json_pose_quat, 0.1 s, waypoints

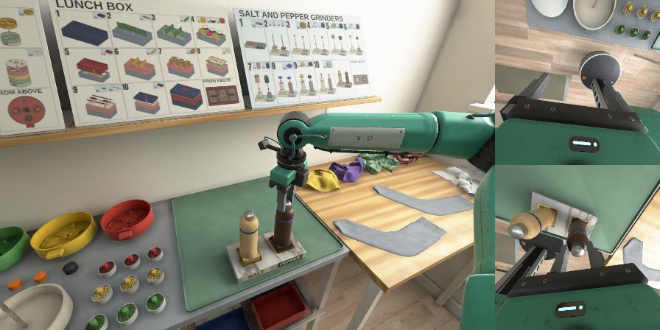R 502 -293 197, 0 0 -100, 50 -87 0, 37. L 335 382 336, 0 0 -100, 0 -100 0, 110. Base. Head -22 30. Camera 138 -33 568, 80 -32 -50, -37 -93 0
{"right": {"position": [0.502, -0.293, 0.197], "rotation": [0.001, -0.966, -0.259, 0.002], "gripper": 0.037}, "left": {"position": [0.335, 0.382, 0.336], "rotation": [0.001, 1.000, 0.001, -0.002], "gripper": 0.110}, "base": [0.000, 0.000, 0.000], "head": [-0.382, 0.524]}

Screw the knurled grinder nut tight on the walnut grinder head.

{"right": {"position": [0.501, -0.292, 0.197], "rotation": [-0.001, -0.731, -0.682, 0.003]}, "left": {"position": [0.335, 0.383, 0.335], "rotation": [-0.001, 1.000, 0.001, -0.001]}, "head": [-0.379, 0.541]}
